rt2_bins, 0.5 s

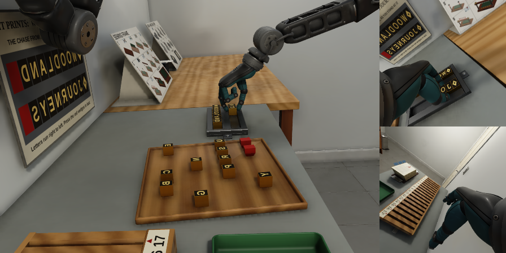R 531 -331 1217, 0 0 -100, 100 0 0, 96, tips 15 -12 123, 21 106 124, 4 106 125, -13 107 122. L -56 15 913, 0 0 -100, -2 100 0, 12, tips 16 -29 124, 15 -66 125, 7 -45 63, -10 -43 56. Camera 894 -45 1213, -93 -8 -35, -5 100 -8

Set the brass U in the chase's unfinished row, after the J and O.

0 128 128 128 128 128 128 0 128 128 128 128 128 128 128 128 128 128 128 128 153 123 149 128 128 130 193 127 134 128 127 123 128 127 129 136 128 130 135
